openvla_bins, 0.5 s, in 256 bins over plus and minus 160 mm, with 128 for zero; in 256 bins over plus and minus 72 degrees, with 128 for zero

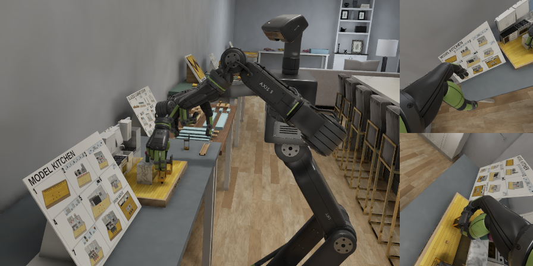R -142 124 1445, -4 96 28, -18 27 -95, 23, tips 14 26 124, 25 64 125, 6 65 125, -10 43 56, -22 42 51. L -21 -4 1060, -3 96 28, 100 2 2, 71, tips 15 -3 125, 24 -90 125, 6 -90 126, -10 -40 66, -22 -39 60. Base. Camera 598, 4 -96 -28

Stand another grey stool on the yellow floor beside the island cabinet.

129 136 131 128 130 128 22 129 128 129 128 128 128 128 128 128 128 128 128 128 128 128 128 128 128 128 128 128 191 128 128 128 128 128 128 128 128 128 128 128 128 128 128 128 128 128 128
